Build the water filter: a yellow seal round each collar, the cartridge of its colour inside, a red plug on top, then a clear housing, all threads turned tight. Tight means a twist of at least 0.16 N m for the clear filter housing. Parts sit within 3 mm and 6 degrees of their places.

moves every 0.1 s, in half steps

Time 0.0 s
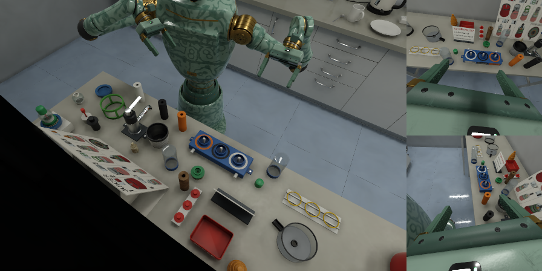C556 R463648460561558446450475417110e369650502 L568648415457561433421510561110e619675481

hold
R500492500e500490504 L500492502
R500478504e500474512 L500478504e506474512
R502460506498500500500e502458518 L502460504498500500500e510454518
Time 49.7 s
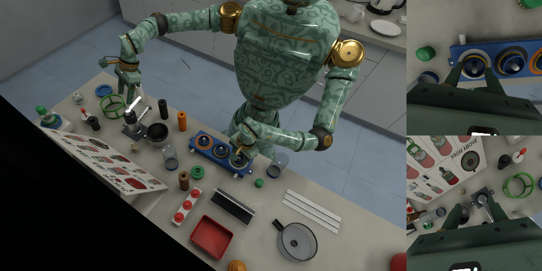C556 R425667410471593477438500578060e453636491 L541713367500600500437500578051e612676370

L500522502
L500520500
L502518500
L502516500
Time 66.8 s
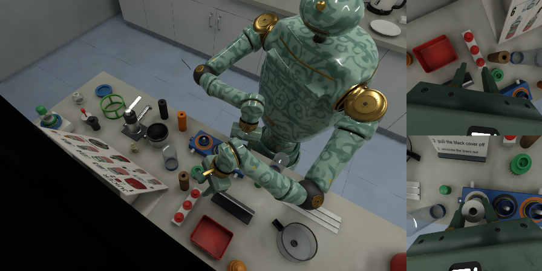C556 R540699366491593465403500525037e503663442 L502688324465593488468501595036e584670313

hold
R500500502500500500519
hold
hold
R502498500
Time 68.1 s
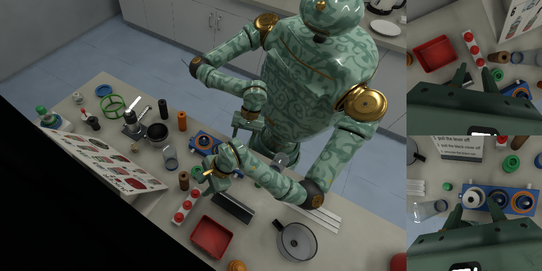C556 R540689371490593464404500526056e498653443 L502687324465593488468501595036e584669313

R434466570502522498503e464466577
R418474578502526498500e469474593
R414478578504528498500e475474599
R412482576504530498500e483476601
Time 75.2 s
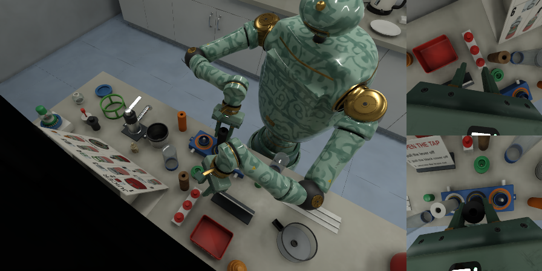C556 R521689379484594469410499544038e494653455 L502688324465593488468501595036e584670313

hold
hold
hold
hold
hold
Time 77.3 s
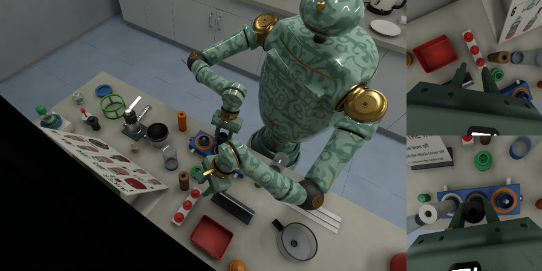C556 R522698379485594468410501544038e496660458 L502687324465593488468501595036e584670313

R498512504e506510498
R498512504e506512500
R498512504
R500494502
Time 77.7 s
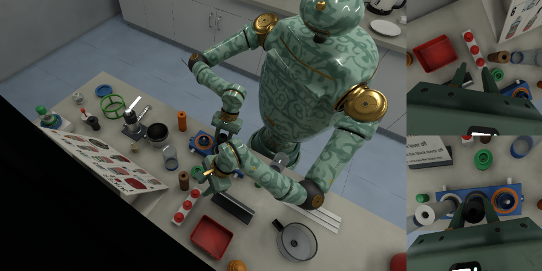C556 R522699379485593468410501544038e497662459 L502687324465593488468501595036e584670313

hold
R498496502
hold
hold
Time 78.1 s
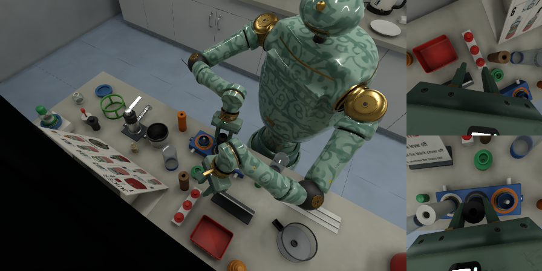C556 R522699379485594468410501544038e497661458 L502687324465593488468501595036e583670313

hold
R498500504502500502518
hold
hold
hold
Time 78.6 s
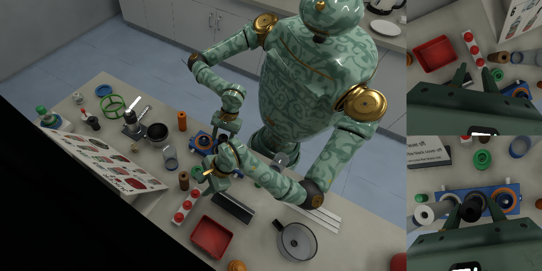C556 R521699379485594469410500544056e496661458 L502687324465593488468501595036e583670313

hold
hold
hold
hold
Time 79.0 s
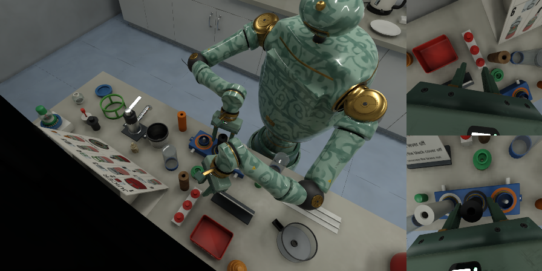C556 R521699379485594469410500544056e496661458 L502687324465593488468501595036e584670313

hold
hold
hold
hold
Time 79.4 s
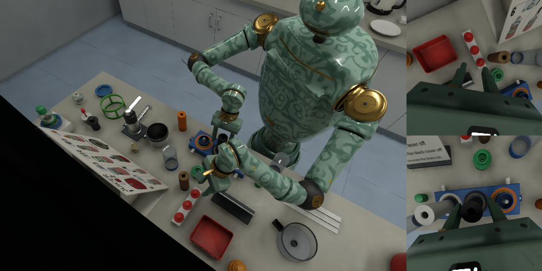C556 R521699379485594469410500544056e496661458 L502687324465593488468501595036e584670313

hold
hold
hold
R504476510
R508452518
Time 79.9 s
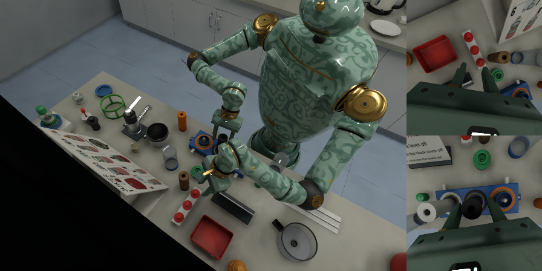C556 R522696381484594469410500544056e496660458 L502688324465593488468501595036e584670313

R509440522
R503444528502502500500
R477454545502508498500
R450466561502514498500
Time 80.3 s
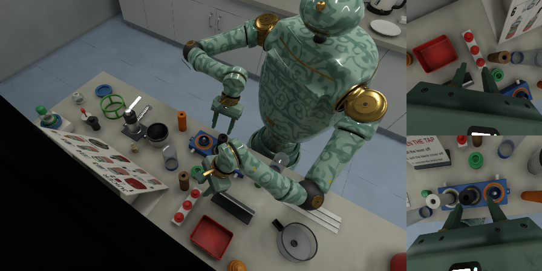C556 R521686386484594470411500546056e491649462 L502688324465593488468500595036e584670313

R434474570502518498500
R430480572502518500504
R426490570502520500500
R424504568502520500500e512504586
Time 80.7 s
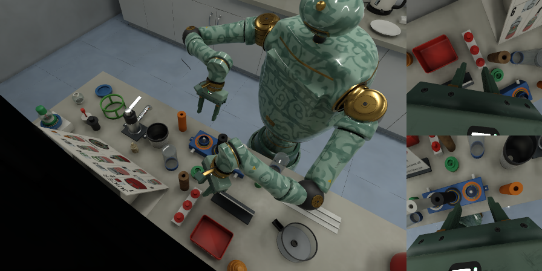C556 R504682403480594474419500559060e490645481 L502687324465593488468500595036e584670313

R422520562502520500500e518514578
R422530556500520500500e522518569
R429532550500518502500e522518557
R439532544500516502500
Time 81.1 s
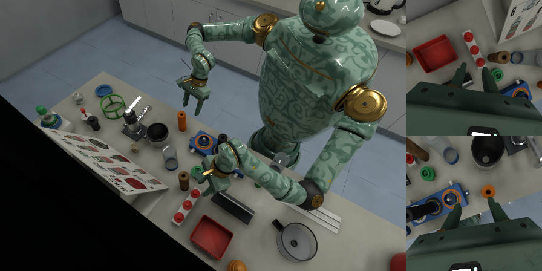C556 R488688415477595477428499569060e495648497 L502688324465593488468501595036e584670313

R453528531500514502500
R465522523500510502500
R480512513
R494504504500502500500
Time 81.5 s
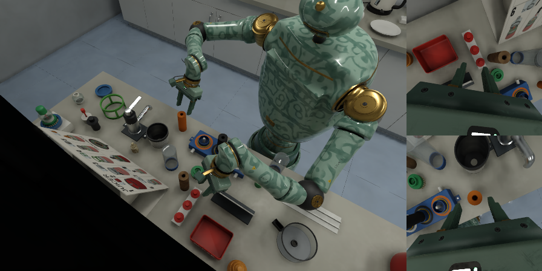C556 R482692419475594479432499574060e497650502 L502687324465593488468501595036e583670313

hold
hold
hold
R498518498
R492536496498500500500
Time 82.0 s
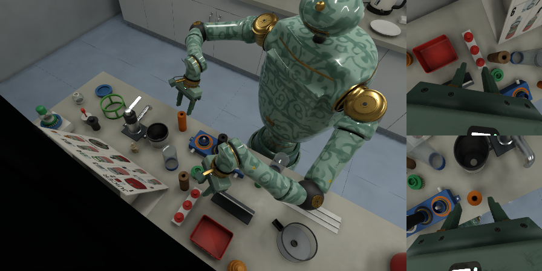C556 R481694419475595479433499574060e497651502 L502687324465593488468501595036e583670313

R490546494
R488546492498500502500
R490542492
R492536492498500500500
